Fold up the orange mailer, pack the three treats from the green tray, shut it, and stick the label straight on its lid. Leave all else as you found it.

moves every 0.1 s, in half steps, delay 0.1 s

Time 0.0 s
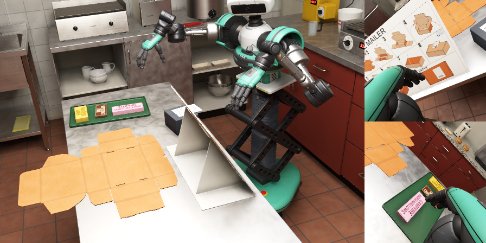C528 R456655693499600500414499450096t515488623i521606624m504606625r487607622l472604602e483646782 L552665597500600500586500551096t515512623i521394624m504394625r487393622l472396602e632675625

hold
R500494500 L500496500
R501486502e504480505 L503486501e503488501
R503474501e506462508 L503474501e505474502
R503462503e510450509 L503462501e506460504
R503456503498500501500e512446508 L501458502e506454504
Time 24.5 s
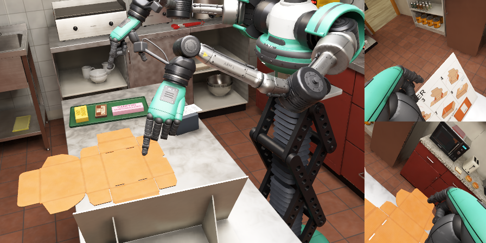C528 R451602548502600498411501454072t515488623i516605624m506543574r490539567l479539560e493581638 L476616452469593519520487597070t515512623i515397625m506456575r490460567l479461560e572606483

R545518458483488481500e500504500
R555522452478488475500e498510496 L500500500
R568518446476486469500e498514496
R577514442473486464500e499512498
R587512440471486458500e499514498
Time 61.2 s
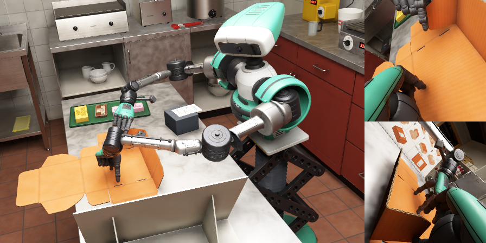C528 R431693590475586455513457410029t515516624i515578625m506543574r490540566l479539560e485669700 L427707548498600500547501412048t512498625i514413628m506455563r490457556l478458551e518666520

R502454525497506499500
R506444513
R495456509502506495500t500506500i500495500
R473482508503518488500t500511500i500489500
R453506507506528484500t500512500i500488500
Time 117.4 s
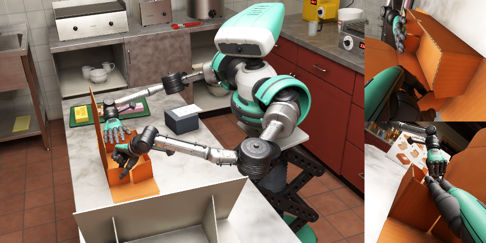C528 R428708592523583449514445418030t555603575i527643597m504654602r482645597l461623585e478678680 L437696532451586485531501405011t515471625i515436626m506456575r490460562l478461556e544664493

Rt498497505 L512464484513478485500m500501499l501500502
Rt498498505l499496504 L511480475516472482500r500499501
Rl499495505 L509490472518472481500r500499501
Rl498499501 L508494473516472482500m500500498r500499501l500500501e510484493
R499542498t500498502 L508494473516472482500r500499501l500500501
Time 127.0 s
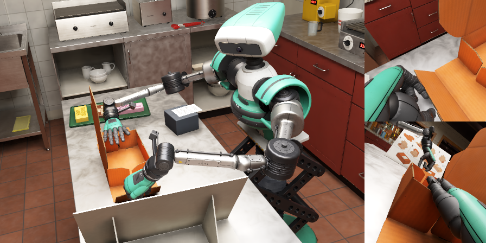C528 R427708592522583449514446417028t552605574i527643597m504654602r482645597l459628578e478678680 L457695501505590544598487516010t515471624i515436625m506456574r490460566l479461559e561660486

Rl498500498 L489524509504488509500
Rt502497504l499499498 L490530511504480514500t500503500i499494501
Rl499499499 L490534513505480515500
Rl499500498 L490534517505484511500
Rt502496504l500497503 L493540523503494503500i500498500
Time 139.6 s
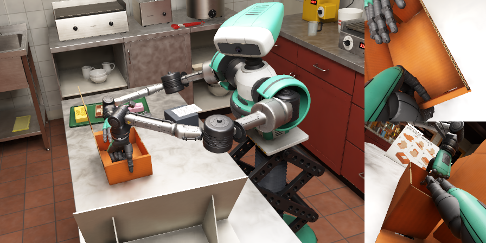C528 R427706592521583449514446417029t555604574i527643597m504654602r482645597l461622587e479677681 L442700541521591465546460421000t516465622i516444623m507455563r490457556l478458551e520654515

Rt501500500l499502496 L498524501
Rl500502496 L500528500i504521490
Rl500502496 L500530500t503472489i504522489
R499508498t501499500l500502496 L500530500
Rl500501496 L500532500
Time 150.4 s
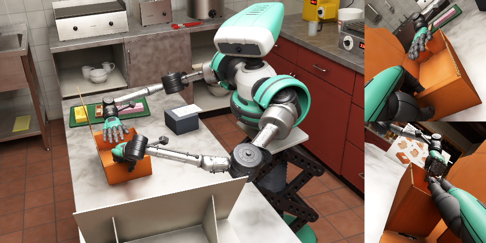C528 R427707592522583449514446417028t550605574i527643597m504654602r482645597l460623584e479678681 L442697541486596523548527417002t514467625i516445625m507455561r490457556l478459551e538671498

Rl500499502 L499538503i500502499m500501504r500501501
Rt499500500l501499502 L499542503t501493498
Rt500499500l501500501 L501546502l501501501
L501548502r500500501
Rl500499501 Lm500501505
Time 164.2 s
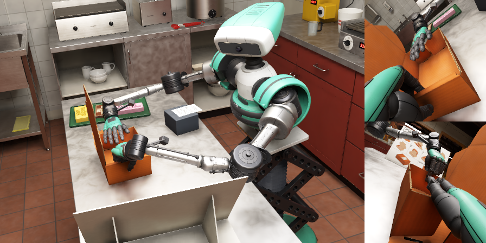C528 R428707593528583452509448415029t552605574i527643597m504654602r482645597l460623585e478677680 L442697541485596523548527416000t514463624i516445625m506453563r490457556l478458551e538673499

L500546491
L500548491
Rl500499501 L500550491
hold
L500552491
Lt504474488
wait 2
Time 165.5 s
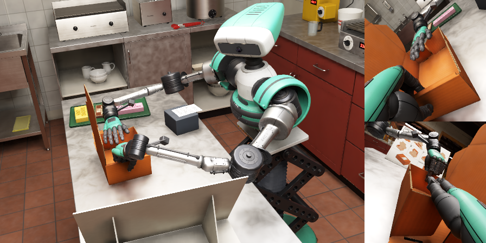C528 R428707593529583452509448415029t551605574i527643597m504654602r482645597l460623585e478677680 L442697541484596522548527417000t514463623i517444625m506453564r490457556l478458551e539673499

Lt500502500i500499499
Lt500503500i500499499
Lt500506500i499495499m500503503r500501502l500501501
Rl500501500 Lt501511501i499488500m500505506r500504504l501502505
Li499487500m500504506r500501505l500501503
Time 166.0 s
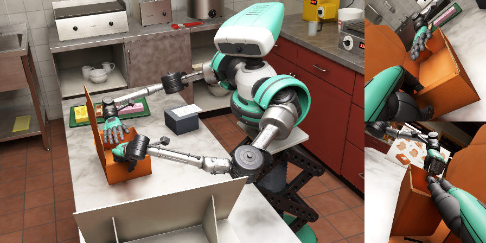C528 R428707593528583452509448415029t551605574i527643597m504654602r482645597l460623585e478677680 L442697541484596522548527417006t514467623i516440625m506452564r490457556l478458551e539673499

R499516498 Li500493501m500503510r500501503l501501506
Rl499501499 Lm500502508r500499504l501501504
Li500502500m500502509
R498510501l499500500 L495512498t501503500i500499500m499500507r500499503l500500502
R496482515504502498500l500499501 L495492498t501508500i500493500m499499507r500500502l500500501
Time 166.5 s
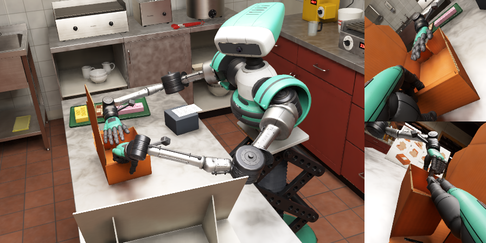C528 R429707593529583452509448415029t551605574i527643597m504654602r482645597l460625583e478677680 L442696540483596522548528417017t515476624i515429626m507458573r490459563l479461558e540673498

R491452530506506504500e502470539 L494468501t500510500i500490500m499498506l500500501
R485436541511512510500t501500500 L496446502m500498502r500501501
R484440548520516515500t502500500l500499501 L503440501m500499496r500501501
R481452552525518517500t503500500 L504462500
R475458552526520519500t503499500 Lm500500496
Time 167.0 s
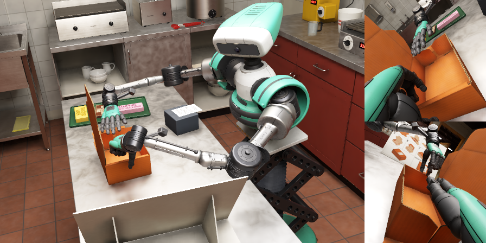C528 R425696601519589458506456410029t552605574i527643597m504654602r482645597l460623585e479670690 L441687540484596522549527417033t515486624i515420625m506457578r490459565l479461559e537669499

R471462552526520519500
R471464548522520516500
R483476531514512511500t498501500
Rt497501500
Rt499500500
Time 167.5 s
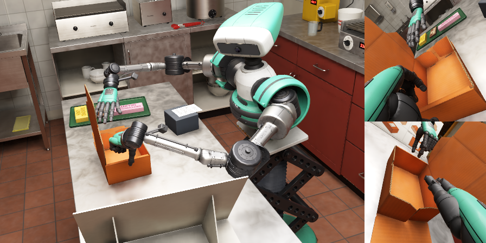C528 R418687614499597475495475403030t556604574i527643597m504654602r482645597l460623585e482661698 L442685540485596522549527417033t515487624i515420625m506457575r490460566l479461559e537668499

Rt501500500
hold
L500500500
R503498501
R504498500
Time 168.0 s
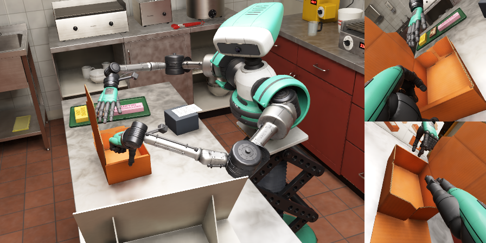C528 R418687614499597476495476403029t555604574i527643597m504654602r482645597l460623585e482661698 L442685540485596522549527417033t515487624i515420625m506457575r490460566l479461559e537668499

R504498500
hold
hold
hold
Rt507495502i498497504m500495505
Rt521475515i494487513m499470520r500484514l501496504
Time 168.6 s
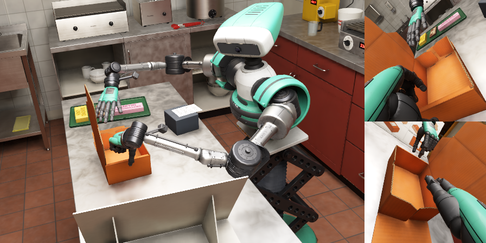C528 R419687614499597476495476403029t556604574i527643597m504654602r482645597l460623585e482661699 L441685540485596522549527417033t515487624i515420625m506457575r490460566l479461559e537668499

Rt519445534i491476521m499418516r503439522l504469518
Rt492419545i491468522m501399477r506404495l514430508
Rt446409536i494476514m503425455r507417458l517424476
Rt442433518i497484507r501456448l511449459
Rt459463502i499495502r500489472l507485467
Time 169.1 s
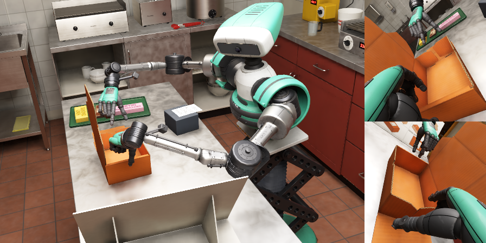C528 R419687614499597476495476403051t544511626i516608623m505545586r488543586l472543584e482661699 L441685540485596522549527417033t515487624i515420625m506457575r490460566l479461559e537668499

Rt485486497m500499494r501499493l504499489
Rt494495498m500500496r501500496l502500495
Rt497502501i500498501l501500497 L501500502t500498500i500502500
R497498503504510498500t498509501i500492502 L491500524491500495500t500495500i500507500
R491494510505524498500t499514501i500489501m500500499r500500499 L479500553481500487500i500510500
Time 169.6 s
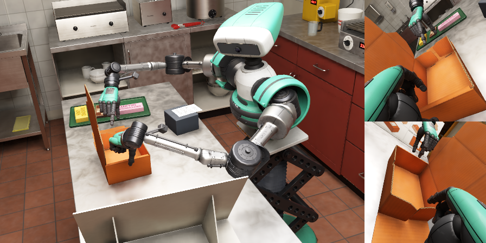C528 R419687614499597476495476403069t516489624i515604624m506544575r490540566l479539560e482661699 L441686540485597521549526417032t515486624i515420625m506457575r490460566l479461559e537668499

R487494515507532495500i500488500e511482519 L475504568477502482500t500495500i500505500
R487494515507532495500t500508500i500489499 L478514564474500481500t500496500i500505500e446464546
R486494513507532497500i500488500 L483534547478500485500t501498500i500502500
R488494512507532497500t500502498i500487500 L489556529486500493500t502489498i501512497m500500498r500500499l500500499
R487494510507532497500t500508499i500487500 L494578516493500494500t503477495i503522494m501500497r500500497l500500497
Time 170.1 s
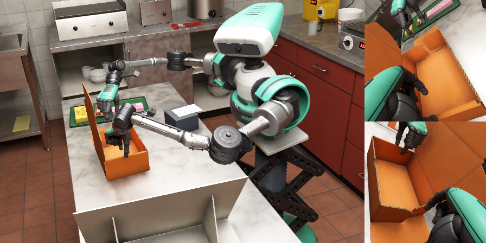C528 R416685618497598482467482407045t515504625i515584625m506544574r490540566l479539560e484657702 L436688554498600502551502414026t513483624i515429625m506457574r490460566l479461559e525661509

R482498510507532495500t500511500i500488500 L495602509498500495500t505464491i504530489m501500497l501500497
R490508498499498498500t500512500i500489500 L488506499502500499500t507468493i503521492m500500498 B500500500
Rt500511500i500490500 L486506497504500498500t509474496i501506497
Rt500510500i500496500 Lt505500502i498485506m500500501r500500501l500500501
Rt500510500i500497500 Lt503515505i497475508m500500502r500500502l500500502
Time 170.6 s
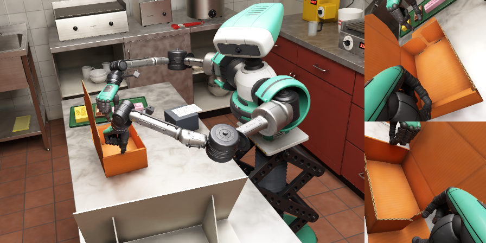C528 R414686618497599484459484410021t515519624i515567625m506543574r490540566l479539560e485657703 L435688554500600497552497415000t513461619i519454618m506457571r490460563l479461556e523660511

R506494499501500502500t501500500 L506510499503502501500t502520505i497474507
Rt500501499i500494499m500500498r500500498l500500498 Lt503523505m500500502r500500502l500500502
R497502499t500501499m500500497r500500497l501500497 L498508496t504519503m500500502
Rt500511498i501488497m500500497 Lt501505501i499498500
Rt499501501i499503501m500500502r500500502l500500501 Lt500498500
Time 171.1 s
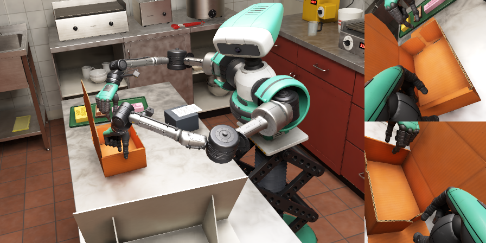C528 R414685618496599485459484410013t515524624i516561625m506543572r490540564l479539558e485657703 L435690554500600498551498414029t516485625i516426625m506457574r491460565l479461559e523661511

Rt499502501i499505501 L503496501t499491499i500502500
Rt500501500i500502500r500500502 L502476499t499492499i500503500
Rt500502500i500503500 L498454501t500485497i501512498m500500498r499500499l500500499e493472505
L490460522504500500500t500498500i500503500m500499500r500500501l500500501e488476516
L482484543507502501500t501491498i501510498m500500499r500500499l500500499e482492528
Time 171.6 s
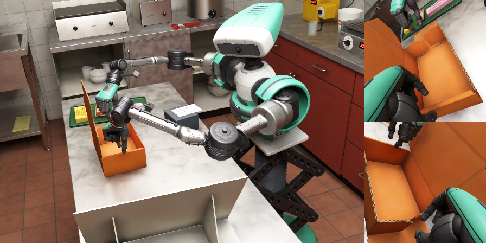C528 R415685618496599485459484410009t515529624i516562625m506544574r490540566l478539559e485657703 L435683554499600498551499414013t515473623i516433625m506457573r490460565l479461559e522658511

L477500556510504502500t499505501i499496501m500500501r500500501l500500501e476502535
L477508556510504502500t500504501
L484540538504502500500
L492578517497502497500
L498592505495500498500
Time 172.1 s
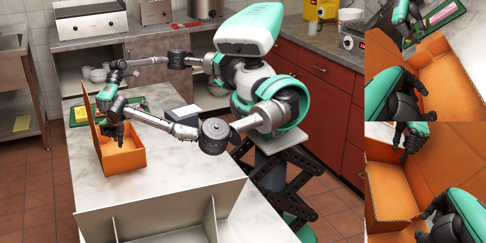C528 R415685619496599485459484410010t515529624i516564625m506544574r490540566l478539559e485656703 L430688566499600504549504413017t515476624i515430625m506457574r490460566l478461560e517659519

L502584504495500498500
L501568502
L501554502
L500532500e503508497
Le503500497
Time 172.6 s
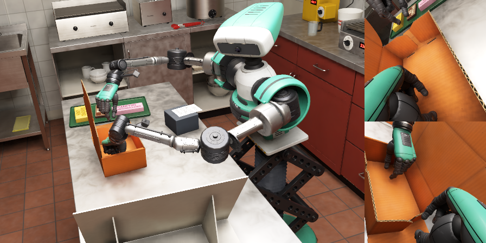C528 R415685618496599485459484410010t515529624i516564625m506544574r490540566l478539559e485656703 L430707567500600501549501413018t515476624i515430625m506457574r490460566l478461560e518668521

hold
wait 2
L502506499
L502508499
hold
L501508497
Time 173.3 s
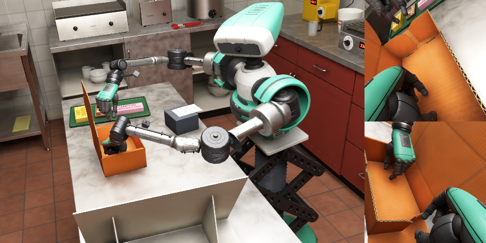C528 R415685618496599485459484410010t515529624i516564625m506544574r490540566l478539559e485656703 L430707567500600501549501413018t515476624i515430625m506457574r490460566l478461560e518667520

L507508486
L514508472
L522510460
L525510452
L528510449t499503500i501504499
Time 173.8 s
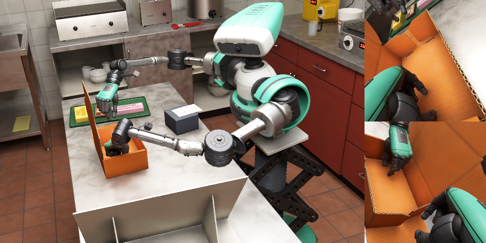C528 R415685619496599484459484410010t515529624i516564625m506544574r490540566l478539559e485656703 L433707562500600502549502413017t515474624i514427626m506457574r490460566l478461560e520668517

L528510449
L526510454t499504501i501505500
L520508461i501502500
L512510473t500498500i500505499m500500499r500500499l501500499
L507510486t501493499i501510498m500500497r500500497l501500497
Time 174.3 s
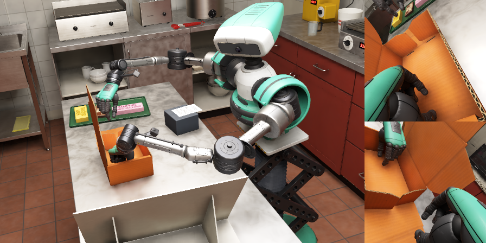C528 R415685619496599484459484410010t515529624i516564625m506544574r490540566l478539559e485656703 L438707552500600502549502413016t515474624i515429626m506457574r490460566l478461560e527670509

Lt501496499i501508499
Lt500499500i500503500m500500497r500500497
Lt500508501i499494501m500500502r500500502l500500502
R499500498500502500500 Lt500510501i499492501r500500502l500500502
R495498504504514498500 Lt500511502i499491502
R490496513507526495500 Lt500511502i499491502m500500502r500500501l500500501
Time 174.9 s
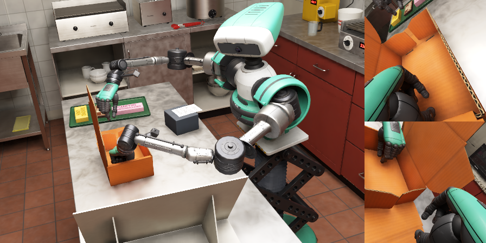C528 R415685618496599484459484410010t515529624i516564625m506544574r490540566l478539559e485656703 L439707551500600501549501413010t515471623i516435624m507457573r490460565l479461559e527670508

R488494518507534495500 Lt500509501
R488496518507536497500 Lt500509501i499493501
R487496519509536496500
R488496516508536494500 Lt499506501
R488496516508536494500
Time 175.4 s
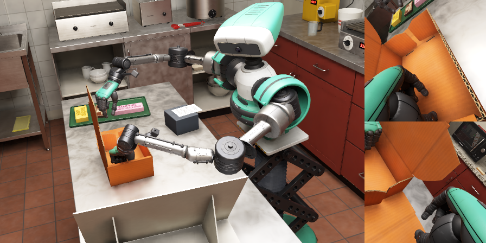C528 R412684623497600492434491425010t515529624i516564625m506544574r490540566l478539559e486654705 L439707551500600501549501413019t515477624i515430626m507457574r490460566l479461560e528670508

R488496516509534496500 Li499496500
R487500519509534496500e498486496 Lt499503500
R488508523507536497500 Li499498500
R489520529505534502500 Li499500500
R491536534503532512500 Lt499502500
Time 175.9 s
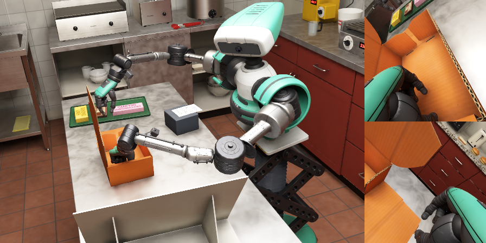C528 R409684629499600499413499450010t515529624i516564625m506544574r490540566l478539559e486651704 L439707551500600501549501413022t515479625i514427626m507457575r490460566l479461560e528670508

R493546538501532517500 L500508496t500501500i500501500
R493552538499530518500
R494554531501522513500 L500510496t500500501i500502500
R496554521501512508500 Lt500499500
R498552510502506504500 Li501503500
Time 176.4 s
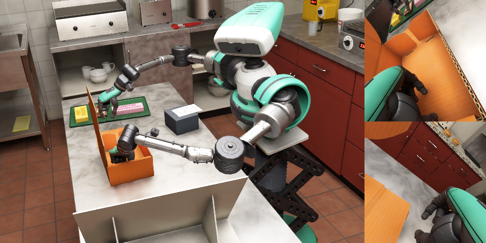C528 R407695639487599501404488475010t515529624i516564625m506544574r490540566l478539559e490655710 L439707551500600501549501413022t515479625i514427626m507457575r490460566l479461560e528670508

R499548503 Lt500499500i501503500
R499530498500500500500 Li501503500
L501508497t499498500i500503500
Li500504499
L501510497t499497499
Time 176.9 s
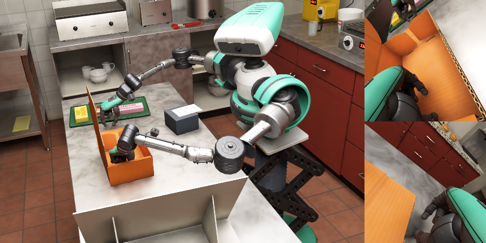C528 R406705640485599502404486477010t515529624i516564625m506544574r490540566l478539559e491657711 L439707551500600501549501413021t515479625i515428626m507457574r490460566l479461560e528670508

hold
L501508497t499497499i500499500
Lt499496499
R497500499
R497500499 L501508497t499496500i500498501
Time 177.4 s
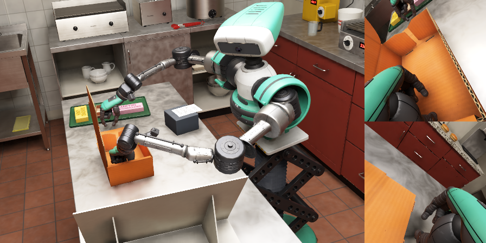C528 R406705640485599502404486477010t515529624i516564625m506544574r490540566l478539559e491657711 L439707551500600500549500413018t515477624i515432625m507457574r490460566l479461560e527670508

hold
Lt500499500
Li500498501
L499512498
L499518498i500497500
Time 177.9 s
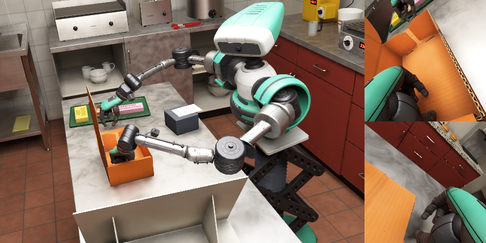C528 R406705640485599502404486477010t515529624i516564625m506544574r490540566l478539559e491657710 L439707551500600501549501413015t515475624i515431625m507457574r490460566l479461560e528670508

L501524497t500501500
L501528497
L501534497i499496501
L501536497t500501501
L501538497
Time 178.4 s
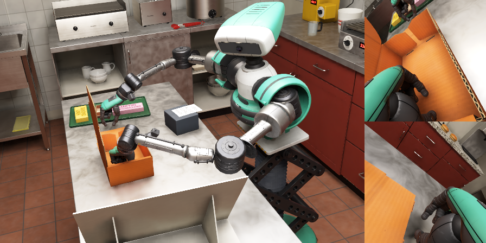C528 R407704640485599502404486477010t515529624i516564625m506544574r490540566l478539559e491657710 L439707551499600501549501413016t514475624i515432625m507457575r490460566l479461560e527670508

L501540497t501501501i500495501
Lt501502501
Li499494501
Lt501503501i499494501
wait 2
R495504498 Lt502503501i500493501
R495508498
R495512498 Lt502504502
R495514498 Li499492502
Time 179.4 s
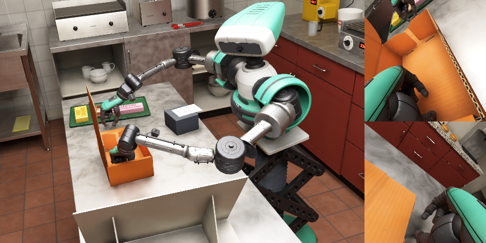C528 R407705640485599502404486477010t515529624i516564625m506544574r490540566l478539559e491658710 L439707551499600501549501413016t515475624i515432625m507457575r490460566l479461560e527670508

R495514498
R495514498 Lt502505501
R495514498 Li499492501
R495504498 Lt502506501
Li499491501
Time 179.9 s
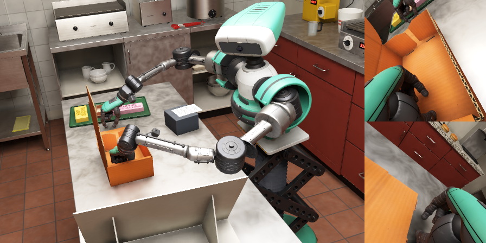C528 R407706640485599502404486477010t514529624i516564625m506544574r490540566l478539559e491658710 L439707551499600501549502413016t514475624i515431626m507457575r490460566l479461560e527670508

Lt503506502
hold
Lt503507502i499490501
Lt503507501
Li499491500
R498504495t501499501 Lt503508501
R498504490
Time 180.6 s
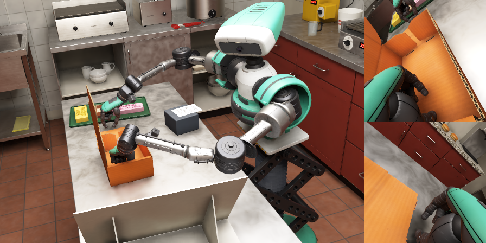C528 R407706640485599502404486477010t515529624i516564625m506544574r490540566l478539559e491658710 L439707551499600501549501413017t515475624i515429625m507457575r490460566l479461560e527670508

R499506487
R499506487 Li500495501
R499506487 Lt504508502i499496501
R499506487
R499508487 Li499497501
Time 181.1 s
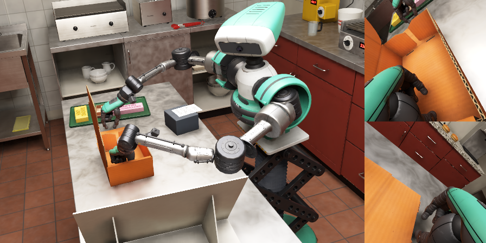C528 R408706637485599502404486477010t514529625i516564625m506544574r490540566l478539559e490658709 L439707551499600501549501413019t515476624i515428625m507457575r490460566l479461560e527670509

R499508487
R499508487
R500508485t502498500 Li500497500
R500508485t503498500 Li500498500
R499508483t505498500 Lt505507501
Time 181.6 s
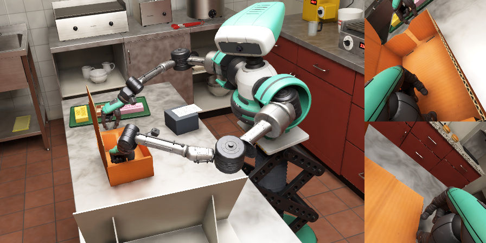C528 R408706635485599502404486477009t511530624i516564625m506544574r490540566l478539559e489659708 L439707551499600500549501413019t514476625i515428626m507457574r490460566l479461560e527670509

R501508482t507497500 L502542495
R495504498t509497501 Li500498501
Rt512497501 Li500498501
Rt512498501
Rt510498501 Li500499501
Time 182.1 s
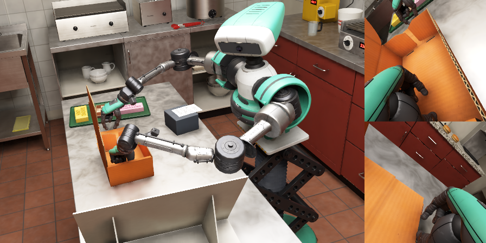C528 R408707635485599502404486477010t512529624i516564625m506544574r490540566l478539559e489659708 L438707552499600501549501413019t515477624i515429626m507457574r490460566l479461560e527670509

Rt511498501 Li500499500
Lt505505501
R500506489
Rt511499501
R499506487499500498500 Lt505504501
R497506488501502487500t512498501
R494506487504506474500
R494504485505508467500 Li500500501
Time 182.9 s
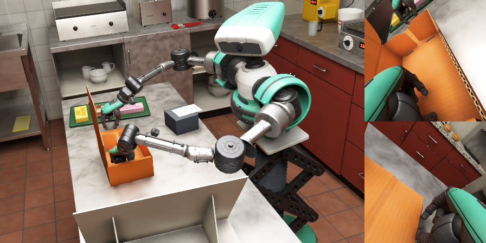C528 R408707636488599503403489477010t513530624i516564625m506544574r490540566l478539559e488659707 L438707552499600501549501413020t515477624i515429625m507457575r490460566l479461560e527670509

R494502485505506467500t512497500 Lt505503501
R495498485505506467500t513497500
R496500486505506467500 Lt505502501
R496502486504508465500i499500501
R495502485505506467500t509498501i499501501 Lt505501501i499500500
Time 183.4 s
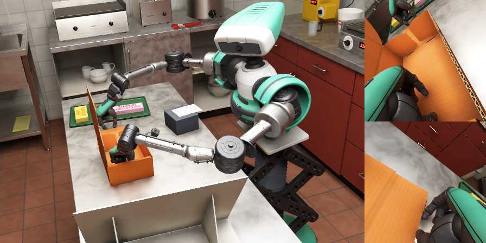C528 R408706636517598508403518483009t514530624i516564625m506544574r490540566l478539559e481657697 L438707552499600501549502413020t515478624i515430626m507457575r490460566l479461560e527670509

R497504484502494475500t504503500i500497500m500500499
R501506482498482486500t503507499i501493498m500500497r500500497l501500497
R501506482494476492500t502505499i501495498 Lt506501501
R499504483493474494500t502501500i500499500m500500497r500500497 Lt506500501
R500500485492474497500t499494501i499505501m500500502r500500502l500500502
